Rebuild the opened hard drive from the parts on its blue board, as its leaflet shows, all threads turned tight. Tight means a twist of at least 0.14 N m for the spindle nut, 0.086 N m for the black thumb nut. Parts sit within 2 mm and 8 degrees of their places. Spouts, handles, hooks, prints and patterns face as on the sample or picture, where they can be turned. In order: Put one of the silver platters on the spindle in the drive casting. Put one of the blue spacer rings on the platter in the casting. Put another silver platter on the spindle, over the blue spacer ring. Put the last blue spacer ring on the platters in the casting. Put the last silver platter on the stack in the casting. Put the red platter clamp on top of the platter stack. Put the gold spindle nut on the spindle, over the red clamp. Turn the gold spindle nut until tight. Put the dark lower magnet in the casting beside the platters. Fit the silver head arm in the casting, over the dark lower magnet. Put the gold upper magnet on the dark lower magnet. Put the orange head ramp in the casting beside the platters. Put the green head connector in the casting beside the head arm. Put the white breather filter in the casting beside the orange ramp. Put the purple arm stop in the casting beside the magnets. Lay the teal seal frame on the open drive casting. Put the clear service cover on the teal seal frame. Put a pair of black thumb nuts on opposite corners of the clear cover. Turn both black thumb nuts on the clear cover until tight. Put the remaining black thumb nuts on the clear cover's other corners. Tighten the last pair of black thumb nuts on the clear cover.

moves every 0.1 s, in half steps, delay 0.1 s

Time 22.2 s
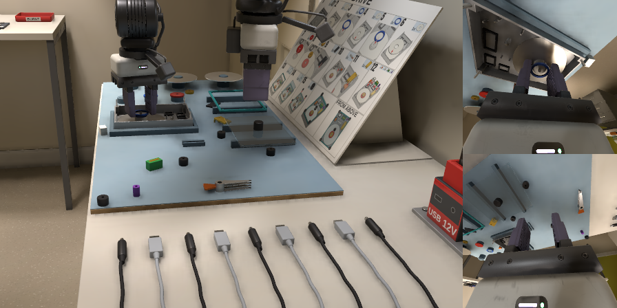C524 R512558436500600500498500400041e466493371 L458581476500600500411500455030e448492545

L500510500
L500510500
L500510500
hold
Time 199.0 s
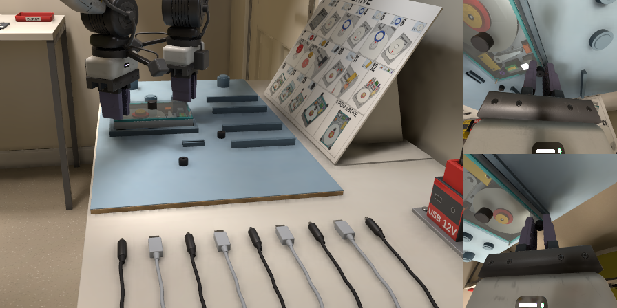C524 R450578462500600500451500413015e419480407 L478578492500600500549500587015e492491562

R500500500500606500500 L499500502500606500500
R500500500500606500500e468464563 L499500502500604500500
R500500500500582500500 L499500502500582500500
R500500500500538500500 L499500502500540500500
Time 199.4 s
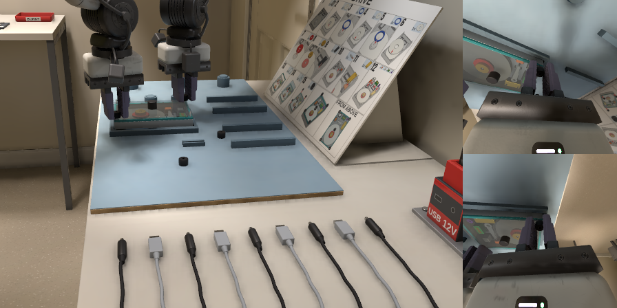C524 R450578462500600500404500472015e412473419 L478578492500600500596500528015e506490557

R500500500500510500500
hold
hold
R500500500500498500510 L499500502502498501510
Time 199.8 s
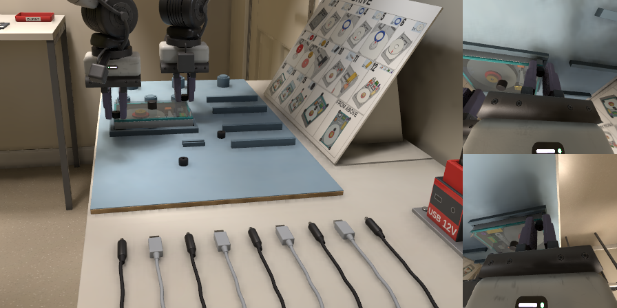C524 R450578462500600500402500482015e412472420 L478578492500600500598500518015e507490556

R500500500500498500507 L499500502502498501507
hold
hold
hold
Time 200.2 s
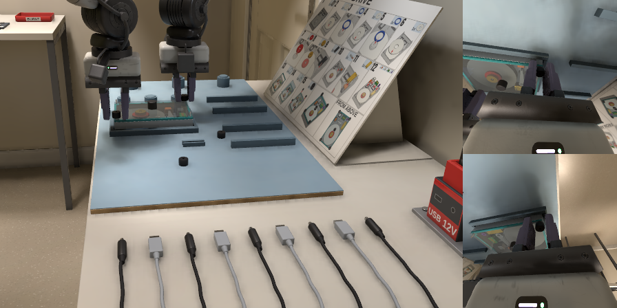C524 R450578462500600500402500481022e412472420 L478578493500600501598500518022e507490556

hold
R500500500500476500500 L501500496498476499500
R499500502500434500500 L501500498498434499500
R500500500500404500500e530536436 L498500499500404500500
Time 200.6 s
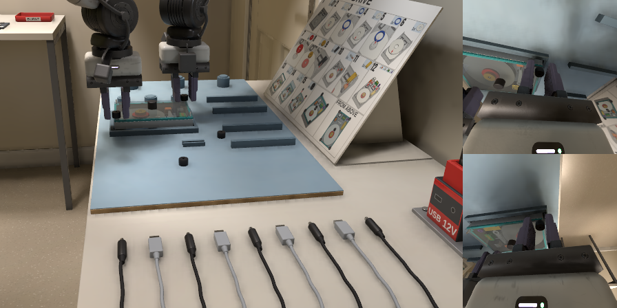C524 R450578462500600500408500460022e413474416 L478578492500600500592500540022e503490558

R500500500500396500500 L498500499500396500500
R501500498500394500500 L502500499500394500500
R499500502500394500500e547536443 L501500502500394500500
R500500500500396500500 L500500500501396498500
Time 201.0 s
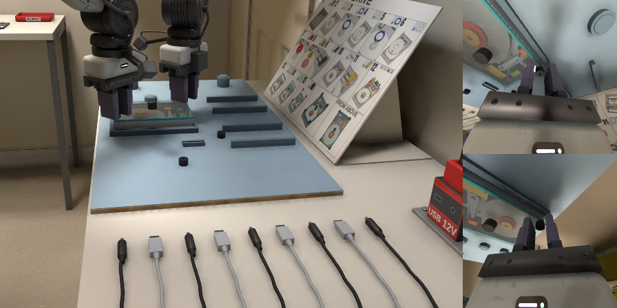C524 R450578463501600500463500407022e422482403 L478578492499600500537500593022e488491563

R501500498500396500500 L500500500501394498500
R498500499499394502500 L500500500500394500500
R500500500499394502500e559530464 L500500500500396500500
R502500501500396500500 L501500498501396498500
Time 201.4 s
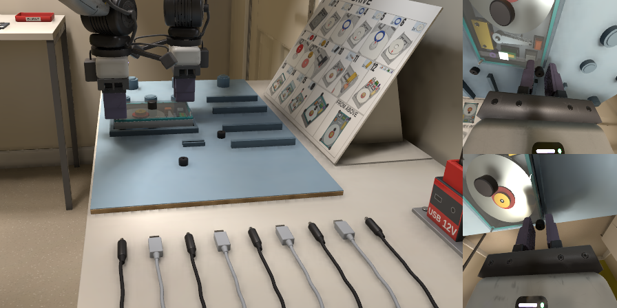C524 R450578462500600500540500408022e433489395 L478578493500600500461500592022e473491563

R500500500502396501500 L499500498500394500500
R498500501502394501500 L498500499500394500500
R502502501500394500500e568524483 L500500500500396500500
R502502499500396500500 L502500499501396498500
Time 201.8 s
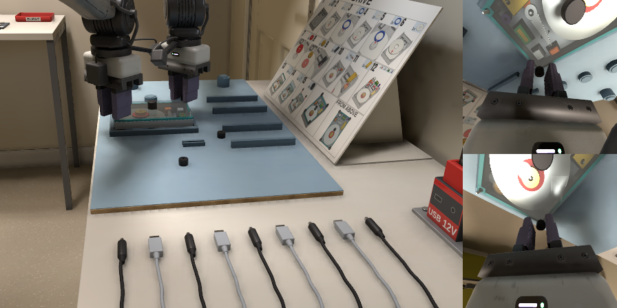C524 R450578462500600500593500463022e447494390 L478578492499600500407499537022e458490560

R502500501500396500500 L502500501501394498500
R498498499500394500500 L498500499500394500500
R500500500500394500500e570514503 L498500499500396500500
R500502500500396500500 L500500500500396500500
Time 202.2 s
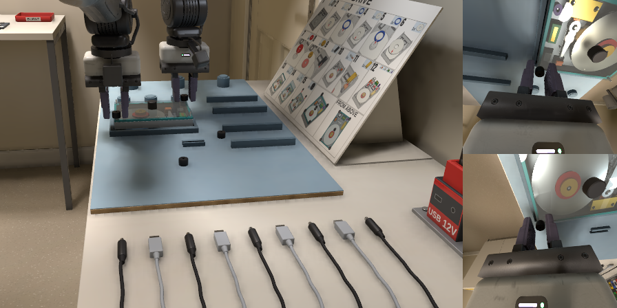C524 R450578462500600500592499539022e461497389 L478578492500600500408500461022e443488552

R502500501500396500500 L501500498500396500500
R499500502499394502500 L500500500502396501500
R500500500500394500500 L501500498502394499500
R502500501500418500500e557506518 L502500501501418498500
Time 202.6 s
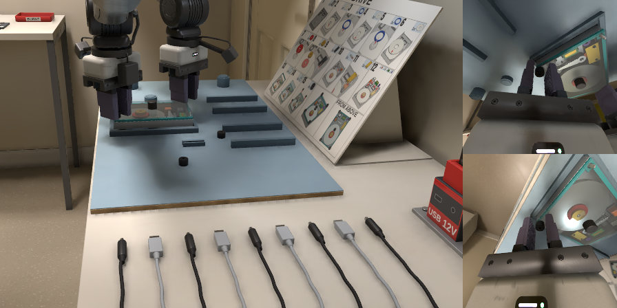C524 R450578462500600500537499593022e475499392 L479578492500600500463500407022e430485538

R501500498500460500500 L498500499500460500500
hold
hold
R498500499
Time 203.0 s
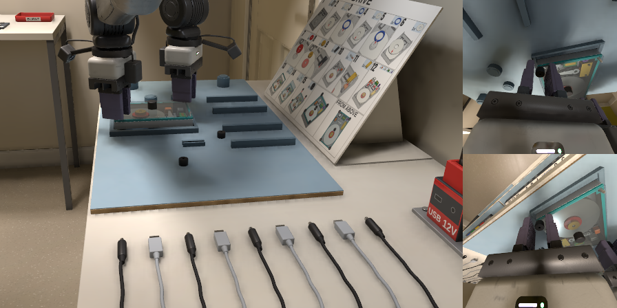C524 R450578462500600500520500598022e479500393 L478578492500600500480500402022e427484534

hold
R499500502500500500478 L500500500500500500478
hold
hold
hold
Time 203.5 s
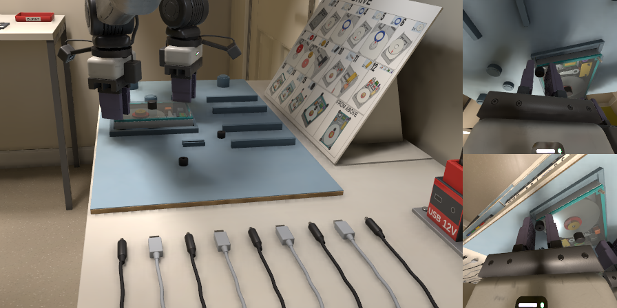C524 R450578462500600500520500598016e479500393 L478578492500600500480500402016e427484534

hold
hold
R500500500500508500500 L500500500500508500500
R500500500500544500500 L500500500500544500500
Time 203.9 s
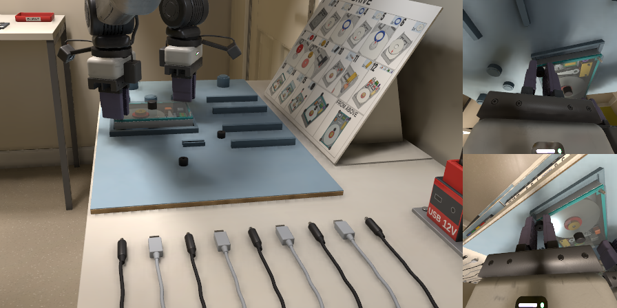C524 R450578462500600500522500598015e478500393 L478578492500600500478500402014e427484534

R500500500500584500500 L500500500500584500500
R500500500500602500500 L500500500500602500500
R500500500500606500500 L500500500500606500500
R500500500500604500500 L500500500500604500500
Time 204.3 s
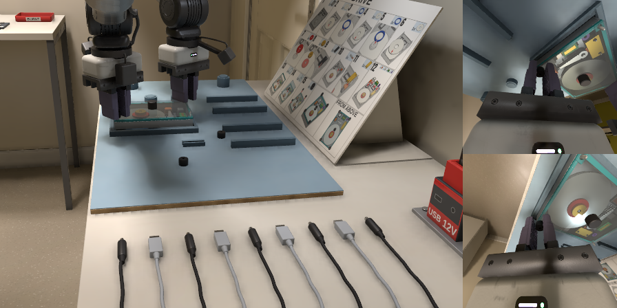C524 R450578462500600500579500561015e465498389 L478578492500600501421500439014e438487548

R500500500500604500500e440488496 L500500500500604500500
R500500500500606500500 L500500500500606500500
R500500500500606500500 L500500500500606500500
R500500500500606500500 L500500500499604502500
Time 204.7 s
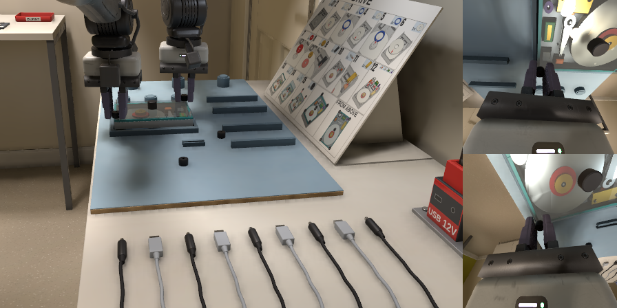C524 R450578462500600500599500488015e451495389 L478578492500600501401500513014e453490557

R500500500502606501500 L500500500499604502500
R500500500502604501500e442480513 L500500500500606500500
R500500500500604500500 L500500500500606500500
R500500500499606502500 L500500500500604500500
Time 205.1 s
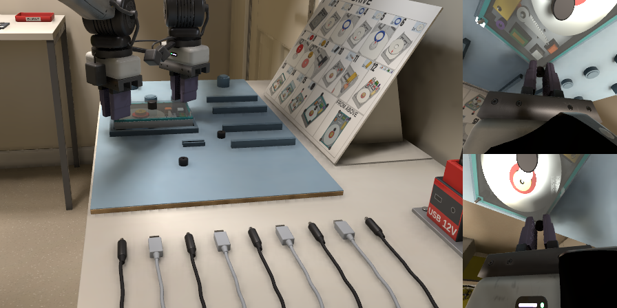C524 R450578462501600500562500421015e438491393 L478578492500600500439500579014e468491562

R500500500499606502500 L500500500500604500500
R500500500500606500500e446474532 L500500500500606500500
R499500502500606500500 L500500500499606502500
R499500502500606500500 L500500500499606502500
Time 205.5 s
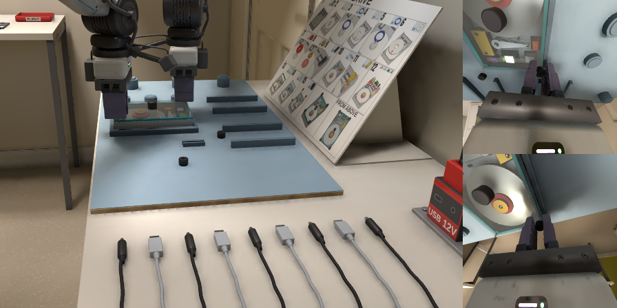C524 R450578462500600500488500401015e425485400 L478578492500600500512500599014e483491563

R499500502500606500500 L500500500500606500500
R499500502500606500500e457466552 L500500500500606500500
R500500500500606500500 L499500502500606500500
R500500500500606500500 L500500500500606500500
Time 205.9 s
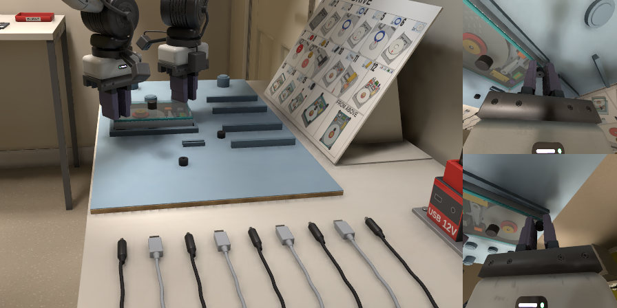C524 R450578462500600500422500438015e416477411 L478578492500600500578500562015e498491560

R499500502500600500500e473466561 L500500500499600502500
R499500502500564500500 L501500498499564502500
R502498501500524500500 L501500498500524500500
hold
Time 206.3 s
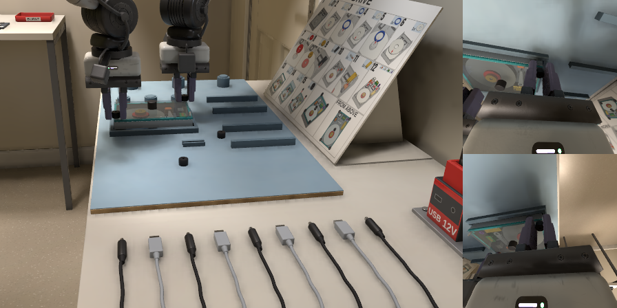C524 R450578462500600500402500481015e412473419 L478578492500600500598500519015e507490556

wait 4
L499500498
hold
hold
R502498501500530500500 L499500498500530500500
R500498500500554500500e491486529 L499500498500554500500
R501498502500542500500 L499500498500542500500
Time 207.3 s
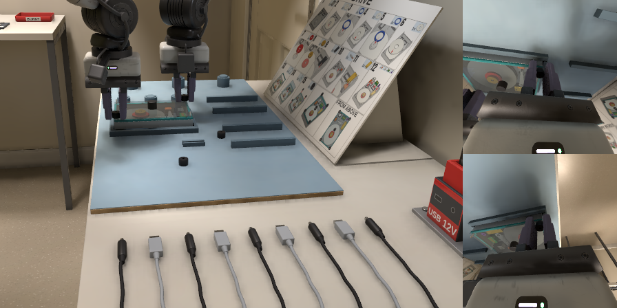C524 R450578462500600500400500494015e411471422 L479578492500600500600500506015e510489554

R502500501
hold
hold
R502500501500502500511 L498500499499502502511
hold
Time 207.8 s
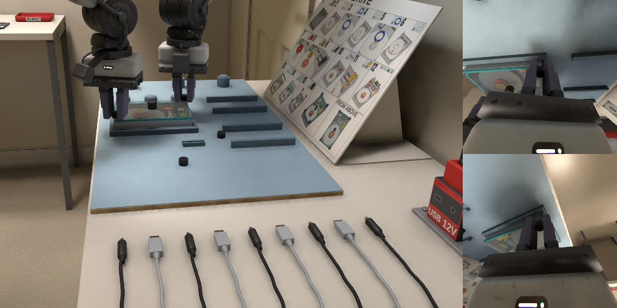C524 R450578462500600500400500506015e411471423 L479578492500600500600500494014e512489553

hold
hold
hold
hold
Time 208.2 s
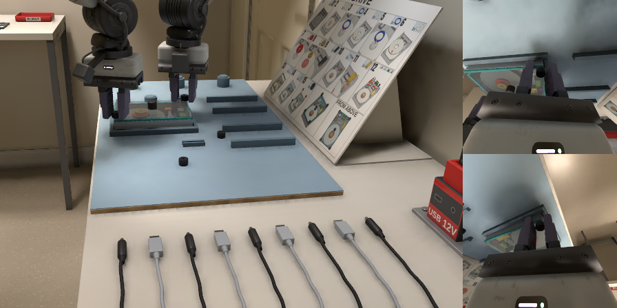C524 R450578462500600500400500507026e411471424 L478578492500600500600500493025e512489553

R499492498500498500500 L502494499500498500500
R501480496500496500500 L503482497500492500500
R511470485500484500500e488496469 L507478490501474498500
R525468466500462500500e496508438 L513482479500448500500
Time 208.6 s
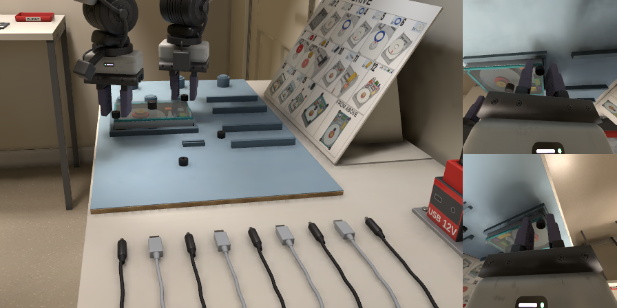C524 R450575462500600500400500504026e409470421 L479576492500600500600500498025e511489555

R537476447500442500500e509522415 L520488468500426500500
R546486439500430500500e526534401 L523492465500414500500
R551496436500426500500e543540394 L523498465500410500500
R551502434500424500500e554538393 L524502463500410500500
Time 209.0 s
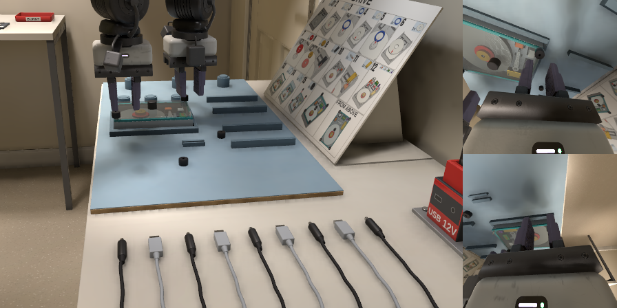C524 R459570451500600500408500461026e414476401 L483573485500600500586500551025e502491555

R550506432500424500500e561534395 L526504462501410498500
R550510434500424500500e568530400 L524504463501410498500
R550514434500424500500e575524404 L523506465500408500500
R551516434500426500500 L524506463500408500500
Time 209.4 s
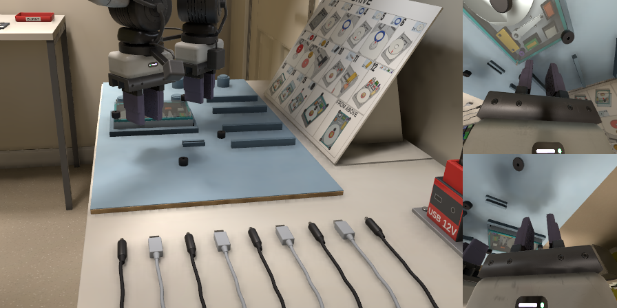C524 R469572436500600500443500418026e429483379 L488574477500600500535500594025e492495551

R546516439502432501500 L524508463501410498500
R537516448502442501500 L524510461501410498500
R526516464500458500500 L524512463500410500500
R517514480500476500500 L523512465500410500500
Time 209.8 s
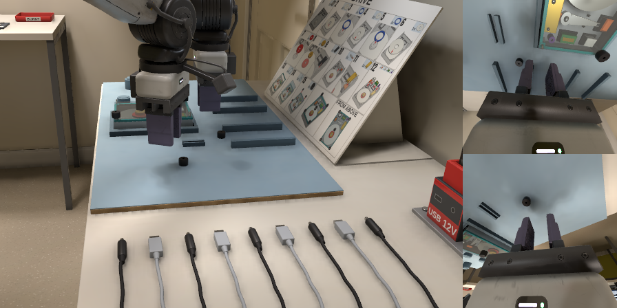C524 R478575424500600500487500401026e442484366 L493576469500600500468500595025e482498543

R509508492500488500500 L520514468500416500500
L517514472501430498500
L513514479501450498500
R500500500 L508512488500470500500
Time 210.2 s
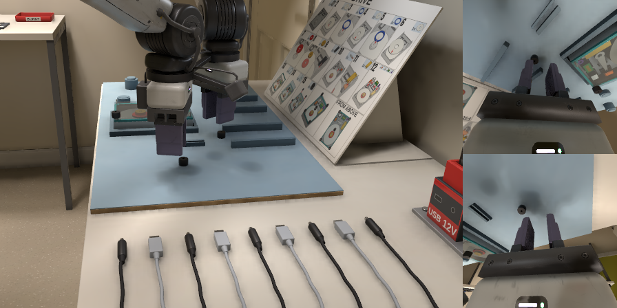C524 R480577422500600500495500400026e444484365 L497579463500600500422500562025e474500533

L504508495500486500500
hold
hold
L500500500
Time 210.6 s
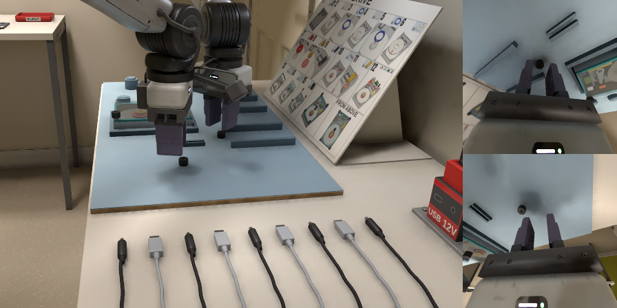C524 R480577422500600500495500400026e444484365 L498580462500600501416500554025e474500531

hold
hold
hold
L501500502
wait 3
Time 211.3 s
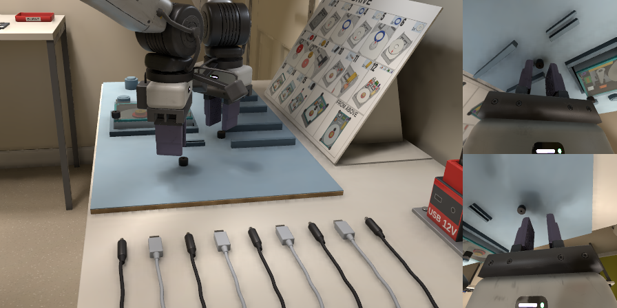C524 R480577422500600500495500400026e444484365 L498581462500600500416500555025e474500532

L497506497498528499500
L494512494498552499500
L497516497500540500500
L498520499
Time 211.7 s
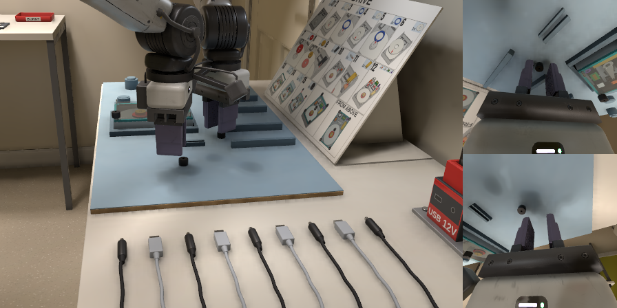C524 R480577422500600500495500400026e444484365 L498583461500600500432500573025e478500532

L498520499500502500500
L500516500
hold
hold
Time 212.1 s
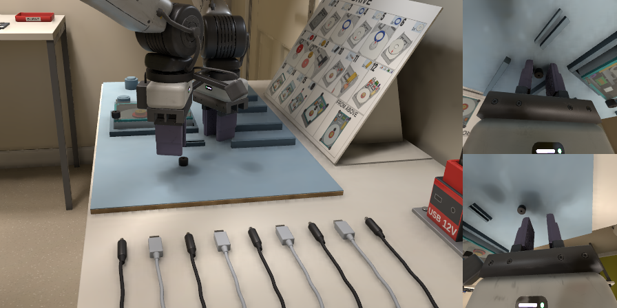C524 R480577422500600500495500400026e444484365 L498586461500600500433500574025e479500530

hold
hold
L500500500500500500475
hold
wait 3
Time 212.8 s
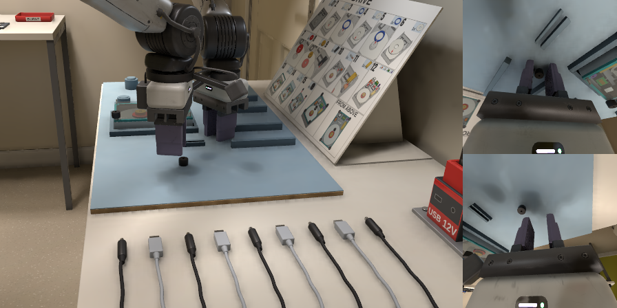C524 R480577422500600500495500400026e444484365 L498586461500600500433500574015e479500530

hold
L500492500
L498478499500498500500
L491464503500480500500
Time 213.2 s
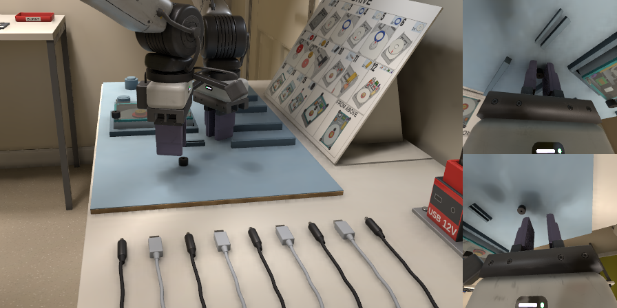C524 R480577422500600500495500400026e444484365 L498585461500600500433500574014e478500531

L476456511500454500500
R502502507 L463458518500430500500
R505506516 L456468520500416500500
R513510527 L456478522500410500500e399482501
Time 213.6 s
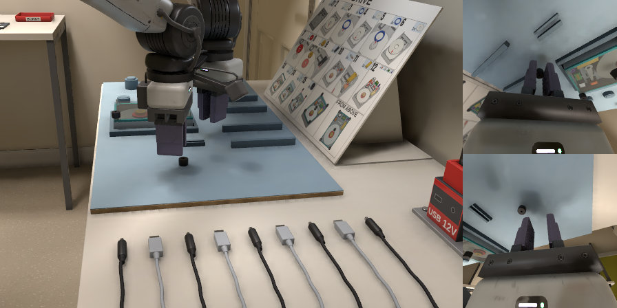C524 R480577423500600500495500400026e444485366 L492576464500600499410500543014e464498535

R517512534 L453484523502408501500
R513514531 L453488523502408501500
R510512522 L454490521500408500500
R505508510 L454492519500408500500
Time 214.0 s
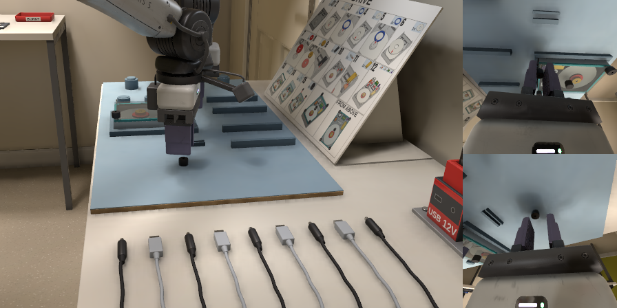C524 R483580429500600500495500400026e446489372 L482573469500600500403500476014e443492534

L452494519500406500500
L454496519501408498500
L454498521501408498500
L456498522500408500500
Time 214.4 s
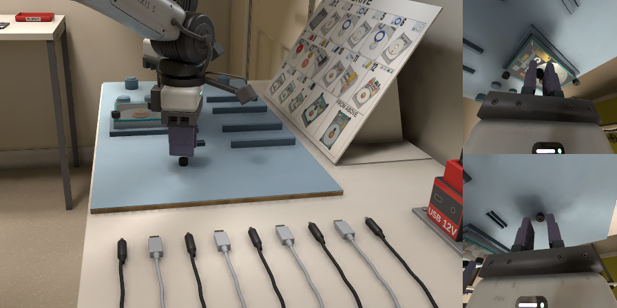C524 R484581430500600500495500400026e447489373 L472571473500600500440500420014e425483527

L454498521500408500500
L454500521502408501500
L454502521500406500500
L454504519500408500500
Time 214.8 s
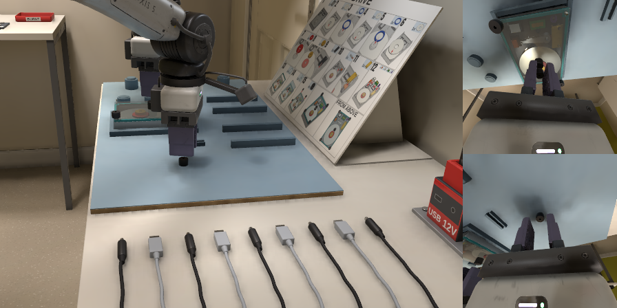C524 R484581430500600500495500400026e447489373 L462571478500600500505500400014e412472516

L454504521500408500500e464450441
L454504521500408500500e472460460
L456506522500408500500e481472488
L458506521502416501500e485480502
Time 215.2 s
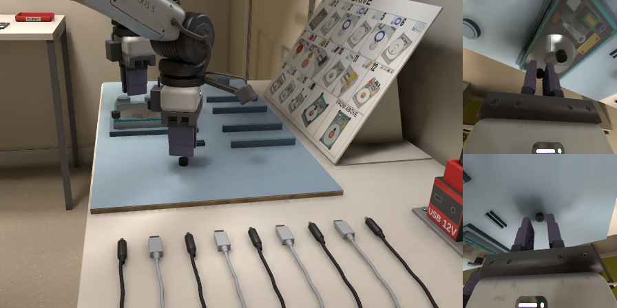C524 R484581430500600500495500400026e447489373 L452572483500600500568500426014e406463508

L466508517500430500500e490484499
L474508511500448500500e492488491
L486506506500468500500e498494493
L493504504500484500500
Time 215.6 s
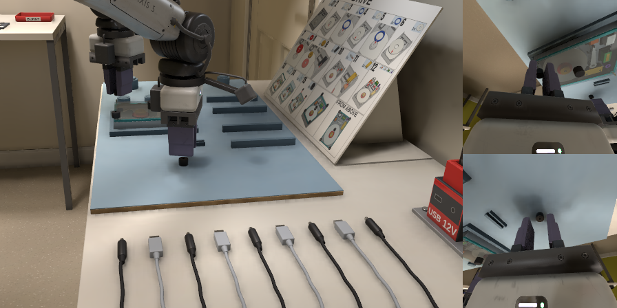C524 R484581430500600500495500400026e447489373 L445574486500600500594500465014e404460507

L498502501
hold
L500500500500500500500
L500500500
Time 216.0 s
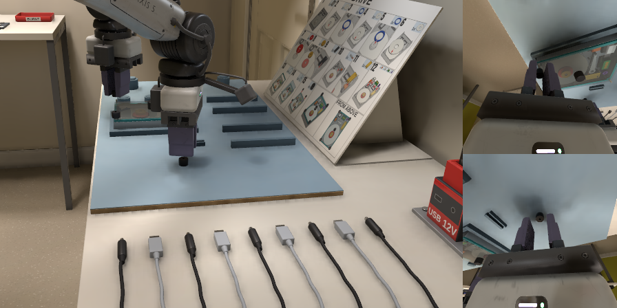C524 R484581430500600500495500400026e447489373 L445574486500600500595500469014e404460507

R500504500500484500500 L500502500
R500508500500456500500e536506479 L499506502
R502514499500452500500 L501510502
R502520499500474500500 L502512501
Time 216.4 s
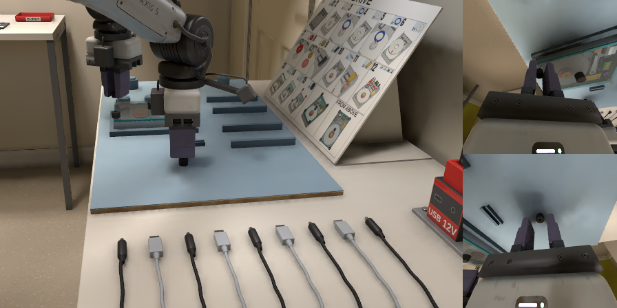C524 R484582430500600500518500402026e452490370 L445576486500600500595500469014e405461507

R498520501 L500510500
R498516501 L500510500
R502512499
hold
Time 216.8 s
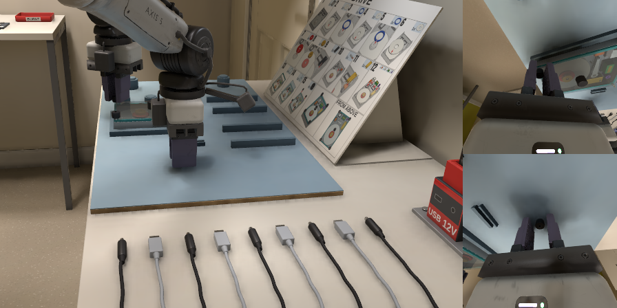C524 R484586430500600500521500402026e453491372 L445577486500600500595500469014e406462507

L500504500
hold
R498500499
R498500499500500500474
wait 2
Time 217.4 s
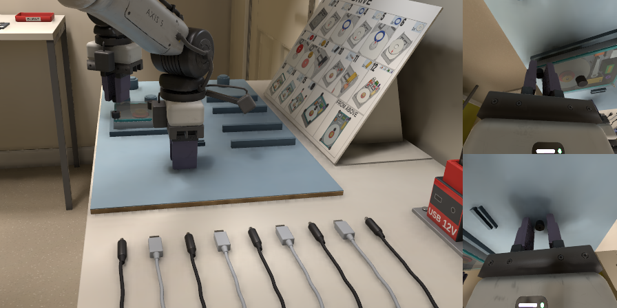C524 R484586430500600500521500402026e453491372 L445577486500600500595500469014e406462507

hold
hold
hold
R500492500500498500500
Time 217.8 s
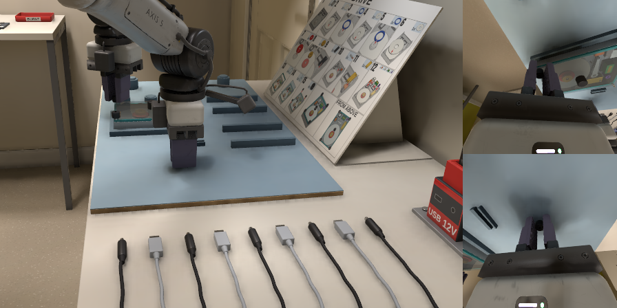C524 R484586430500600500521500402015e453491372 L445577486500600500595500469014e406462507

R501480502500492500500
R501472509500474500500
R501472517500446500500
R501476525500424500500
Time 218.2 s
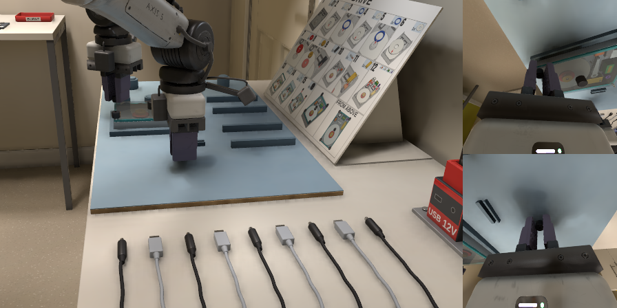C524 R484582431500600500534500406015e456490369 L445577486500600500595500469014e406462507

R501480530500412500500
R499484529500406500500e564508495
R499488529500404500500e570508498
R501490530500404500500
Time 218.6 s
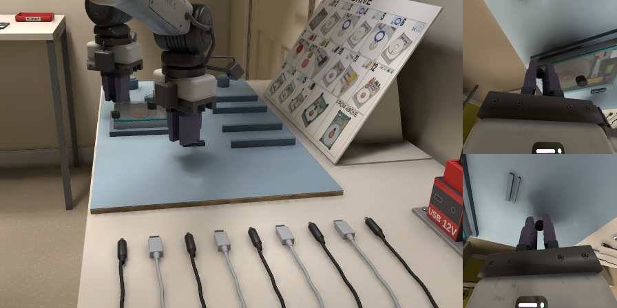C524 R483578438501600500585499447015e469492368 L445577486500600500595500469014e406462507

R501490532501404502500
R499490531499404502500
R501492532500406500500
R499492531500406500500
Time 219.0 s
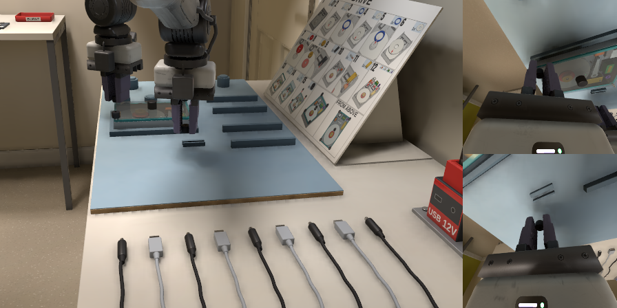C524 R483576444500600500599500516015e482494372 L445577486500600500595500469014e406462507

R501494530500404500500
R501494532500404500500e574502533
R501494532500404500500
R499496529500404500500
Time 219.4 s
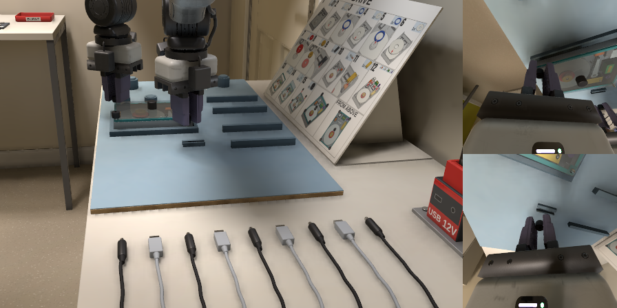C524 R484574451501600500565499576015e497494379 L445577486500600500595500469014e406462507

R499496529499406502500
R499496531499406502500
R501496532500404500500
R499498531500404500500
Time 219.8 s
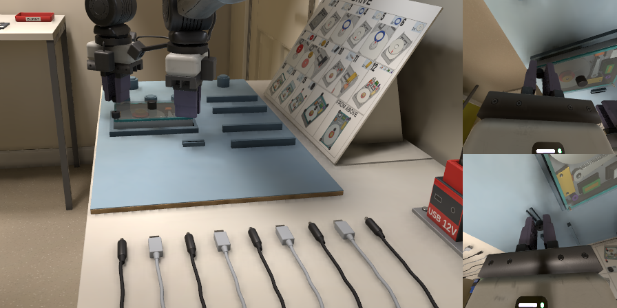C524 R483574458500600500499500600015e510493389 L445577486500600500595500469014e406462507

R501498530500404500500
R501498532499404502500e536488553
R499500529499406502500e510498536
R498502527500414500500e495504524
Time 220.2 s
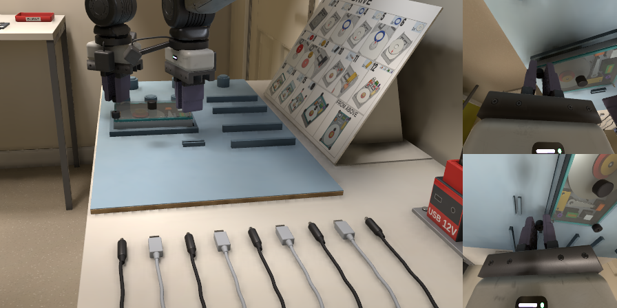C524 R484573464500600500434500575015e518491401 L445577486500600500595500469014e406462507

R499502523502428501500e499502523
R501504517500446500500e499500518
R501504511500466500500e495502511
R498504506500484500500e493504502
